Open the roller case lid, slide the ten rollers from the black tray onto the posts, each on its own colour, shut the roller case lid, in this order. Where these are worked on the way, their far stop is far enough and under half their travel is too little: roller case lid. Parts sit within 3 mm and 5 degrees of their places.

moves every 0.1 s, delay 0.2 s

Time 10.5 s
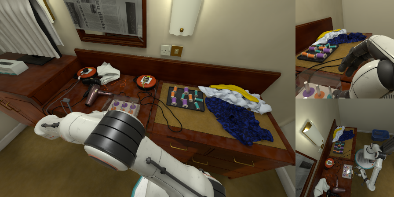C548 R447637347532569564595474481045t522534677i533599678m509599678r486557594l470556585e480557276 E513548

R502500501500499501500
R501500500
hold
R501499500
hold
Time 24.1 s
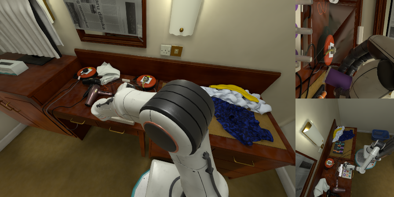C548 R476638384573557538464485592032t521541676i533594678m509594678r486561580l469559572e508539279 E513548

R437501515504482486500
R442502514504484487500
R450502512504487489500
R465501509503490493500
R480500505502493497500
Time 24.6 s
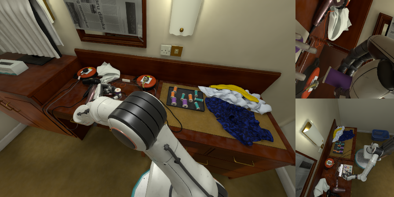C548 R439637393569531565432498573032t522541676i533594678m509594678r486561580l469559572e491550284 E513548

R492500502501496499500
hold
hold
hold
hold
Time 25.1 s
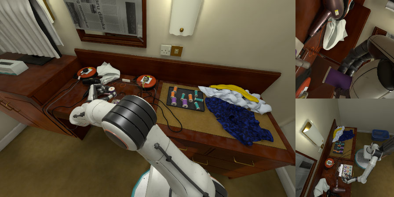C548 R431637395566526571426501568032t522541676i533594678m509594678r486561580l469559572e487555285 E513548

Rt502508499i500494498m499495498
R501499500
hold
hold
Ri499496499m500497500
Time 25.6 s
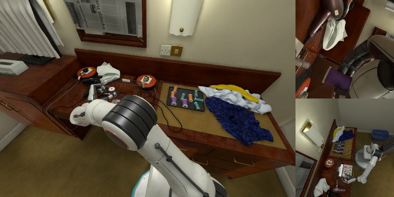C548 R431637395565526571426500568032t522540677i534593678m509593677r486561580l469559572e487555285 E513548

hold
R501500499
R501506499
R501512498
R501515497
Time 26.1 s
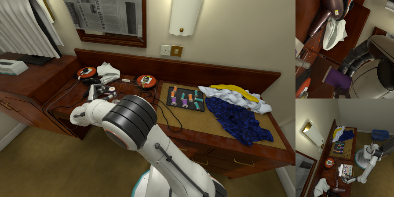C548 R431637395565526571426500568032t522540677i534593678m509593678r486561580l469559572e487555285 E513548

R501515497501500500500
R501513499t500509498
R501511500
R501509499
R501507499
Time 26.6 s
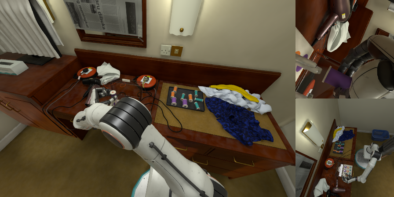C548 R431645395565526571426500568032t522540677i534593678m509593678r486561580l469559572e484558287 E513548

R501505499
R501505500
R501506500
R501506499
R501504499
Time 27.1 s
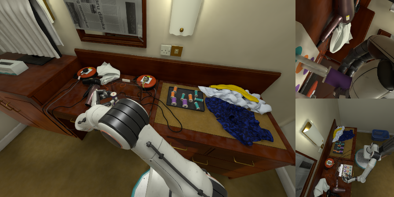C548 R431650395565526571426500568032t522540677i534593678m509593678r486561580l469559572e482561288 E513548

hold
hold
hold
R501503500494500505500
R502509500489500510500
R502510501487500512500
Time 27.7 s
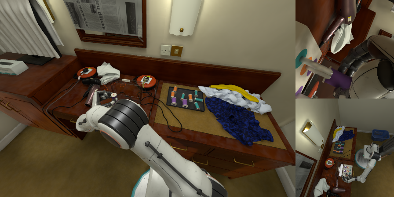C548 R431651395565526571426500568032t522540677i534593678m509593678r486561580l469559572e481562288 E513548

R502511501488500512500
R502510500492500508500
R501510499
R501506499
hold
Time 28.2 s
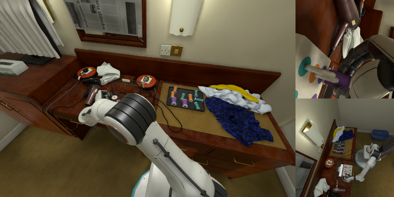C548 R431659395559549564426500568032t522541677i534594678m509593678r486561580l469559572e486557289 E513548

R501499499
hold
Rt500506499i500496499m500497499
Rt500502500i500499500m500499500
Rt500499500i500501500m500501500
Rt500499500i500502500m500502500
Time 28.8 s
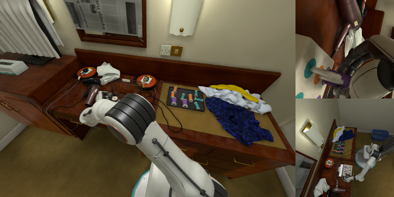C548 R431660395559550564426500567032t522541677i534594678m509593678r486561580l469559572e486558289 E513548

Rt500498500i500502500m500502500
Rt500498500i500502500m500503500
Rt500496500i500504500m500503500
Rt500496500i500502500m500503500r500497504l501498505
Rr500496506l500498504
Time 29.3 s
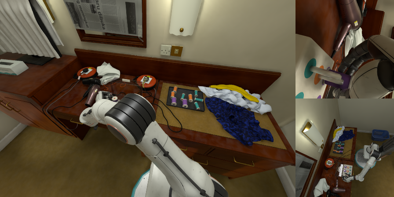C548 R431661395559550564426500567038t521538677i534596678m509597678r486561580l469559572e486558289 E513548

Rr500497509l501497508
Rr500499505
Rr500500503l500500504
R500498499i500501500r500500503l500500503
R500495498
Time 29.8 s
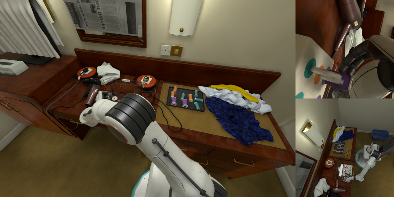C548 R431661395559550564426500567043t521534677i534598678m509599678r486557589l470556581e486558289 E513548

R499490497r500500503l501500502
R496479494r500500503l501500502
R495468490
R504465486498497500500
R517469484495493501500
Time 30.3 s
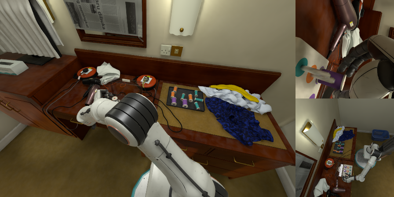C548 R430654393558550564426500567043t521534677i534599678m509599678r486557593l470556584e487556288 E513548

R535480484492491502500
R550492483489489503500
R562501483487490506500
R568504482485492509500
R571507484484495511500
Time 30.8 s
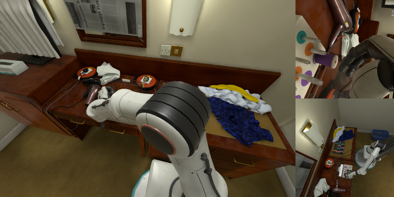C548 R442644385548558566417505556044t521534677i534599678m509599678r486557594l470556585e507539278 E513548

R570507487483498512500
R562507492484500512500
R554506497486502512500
R550509500487504511500
R551511504486504511500
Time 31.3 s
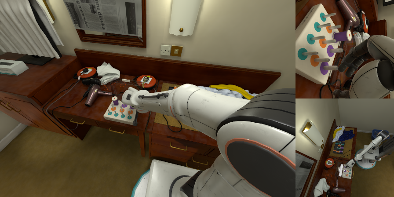C548 R478647377525583550411500545044t521534677i534599678m509599678r486557594l470556585e534529264 E513548

R554510508484504511500
R557508513483503511500
R558508520483501511500
R558508526483499511500
R556508529484495510500
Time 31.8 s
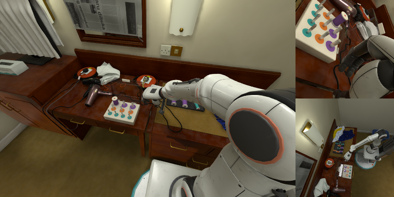C548 R505652380507597524413494549044t521534677i534599678m509599678r486557594l470556585e539530268 E513548

R551507530486493508500
R547507531488491505500
R543508531490489502500
R540508530492488501500
R537507528494487499500
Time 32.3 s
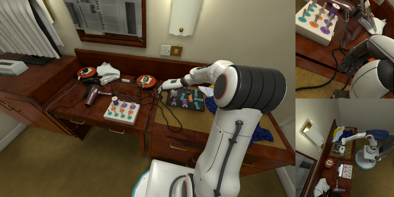C548 R531655395490600499408492539044t521534677i534599678m509599678r486557594l470556585e550541298 E513548

R533507526495487496500
R528507523496488495500
R519506515498492496500
R512503508499495497500
hold
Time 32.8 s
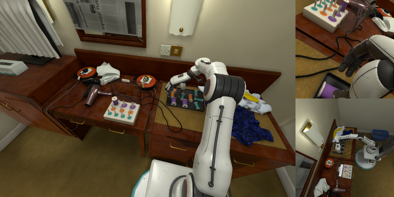C548 R549659408496599487402498517044t521534677i534599678m509599678r486557594l470556585e559564320 E513548

R501500500
hold
hold
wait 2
R499499499
hold
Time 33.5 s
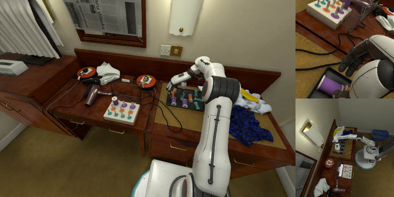C548 R551660410498599486401500514044t521534677i534599678m509599678r486557594l470556585e560568324 E513548

hold
hold
R502513498t500499500
R503526497501499500500
R502528497
R500520498
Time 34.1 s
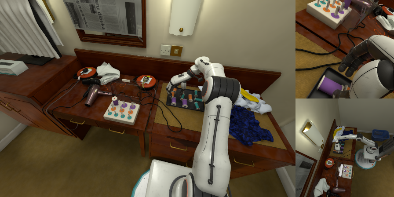C548 R551662410498599486401500514044t521534677i534599678m509599678r486557594l470556585e560569324 E513548

R500515499500500500500
R500513499
R500510499
R500505499
R500501499
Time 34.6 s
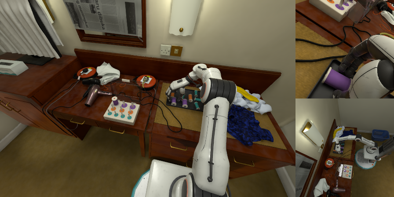C548 R551674409498599486401500514044t521534677i534599678m509599678r486557594l470556585e561573327 E513548

R500500499
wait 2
Rt500506500i500495500m500495500
hold
Rt500506500i500495500m500495500
Rt500505500i500495500m500495500
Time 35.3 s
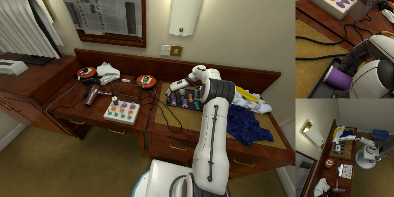C548 R551675409498599486401500514042t521535677i534598678m509598678r486557594l470556585e561573327 E513548

Rt500501500i500499500m500495500
Rt500504499i499499499m500499499r500500499l500500499
Rt501508498i499497499m500498498r500500497l500500497
Rt501512497i499496499m500497498r500500496l501500496
R501497499r500500496l501501496
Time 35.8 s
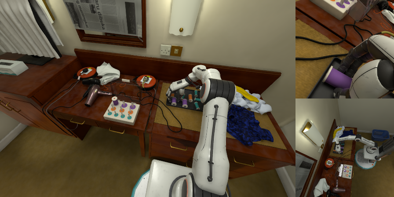C548 R551675409498599486401500514033t521539677i534594678m509593678r486557593l470556584e561573327 E513548

R501493499i500494499m500495499r500500496l501501496
R498484498501500501500r500500496l501501496
R494473495502499504500r500501496
R486467489506498509500r500501496l500501497
R475469480511496515500
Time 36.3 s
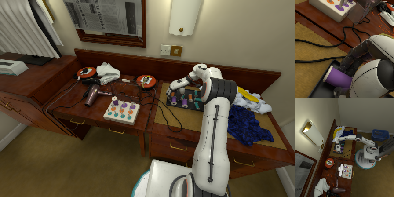C548 R551672409497599487401499514032t522541677i534593678m509593678r486557587l470557578e561572326 E513548

R465474474516497519500r499501496l500501497
R461481472518499519500
R459485472519500519500r499501497l500501497
R455486473521501517500
R452486474523503514500r500502499l500501499
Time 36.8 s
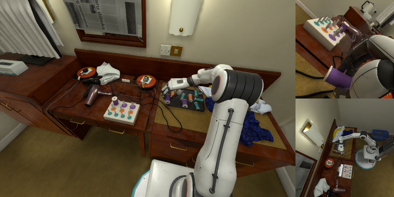C548 R533657399469594513405469504031t521541677i534593678m509593678r486558581l470558574e559554312 E513548

R447486476524504510500
R443486479526504506500
R441486482527504502500r499502499
R441487486528503498500
R439487490529501495500
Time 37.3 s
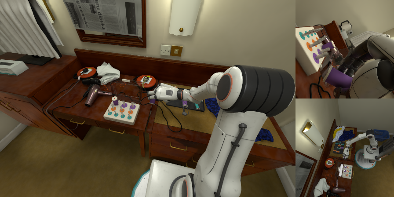C548 R503648389457571555412453491031t521541677i534593678m509593678r486560580l469559572e550540295 E513548

R439487494529500492500
R438487498528499490500
R437487501528499489500
R441488503526499489500
R447490503523499490500
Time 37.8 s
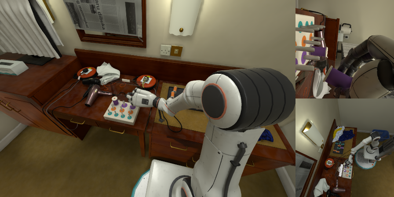C548 R470639389467538586406477474031t521541677i534593678m509593678r485561579l469560572e536534285 E513548

R462492502516499493500
R477495500509499495500
R490496500505499498500
hold
hold
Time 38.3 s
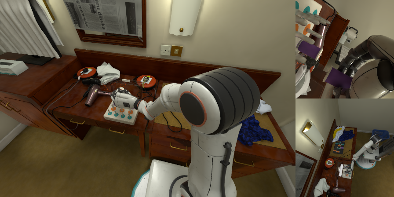C548 R450634391471515595404500471031t521541677i534593678m509593678r485561579l469560572e526536285 E513548

R500499499
R500500499
R501508499
R502518499
R502523499
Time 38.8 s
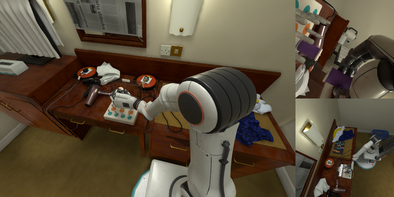C548 R449634391471514595404500470031t521541677i534593678m509593678r485561579l469560572e525536286 E513548

R502523499
R502519499
R501514499
R501509499
R501506499
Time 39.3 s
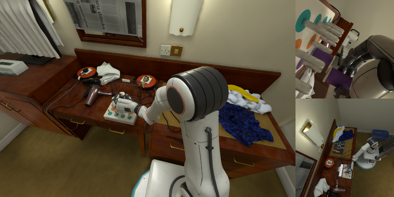C548 R450646391471514595405500470031t521541677i534593678m509593678r485561579l469560572e521541295 E513548

R501505499
R500505500m499494498
R500506500
R501507499
R501504499
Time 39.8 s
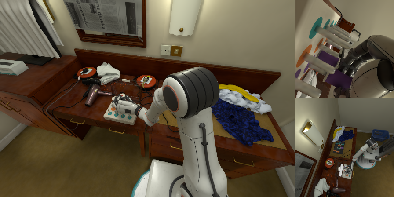C548 R450650391471514595404500470031t521541677i534593678m509593678r485561579l469560572e520544298 E513548

hold
hold
R500501499492500498500
R500503500485500496500
R500503500482499495500
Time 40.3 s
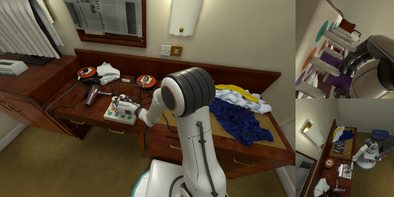C548 R450652391471515594405500470031t521540677i534593678m508593678r485561579l469560572e519545300 E513548

R501505499482499494500
R501504500482500494500
R500503500482500495500
R500503501481500495500
R500504502483500495500
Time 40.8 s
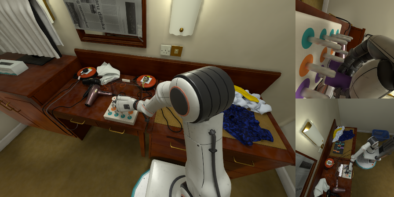C548 R449657391473547584405500470031t521540677i534593678m508592678r485561579l469560572e523540293 E513548

R501505502490501497500
R501505500
hold
hold
hold
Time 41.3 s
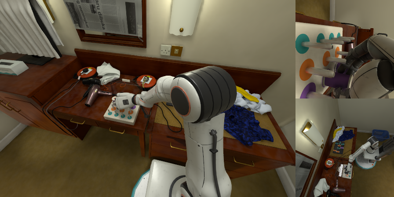C548 R450660391477564573404500471031t521540677i534593678m508592678r485561579l469560572e523540293 E513548

Rt501505499i499498499m500498499
Rt501500500i500499500m500499500
Rt500499500i500501500m500501500
Rt500498500i500502500m500502500
Rt500498500i500503500m500503500
Rt500497500i500503500m500503500
Rt500496500i500504500m500504500r500497504l501497503
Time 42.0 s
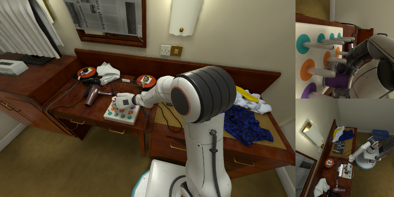C548 R450661391477564573404500471035t521538677i534594678m508594678r485561579l469560572e523540293 E513548

Rr501496505l500498504
Rr500498509l501497508
Rr500499506l501500505
Rm501501500l501499503
Rr500500503l500500502
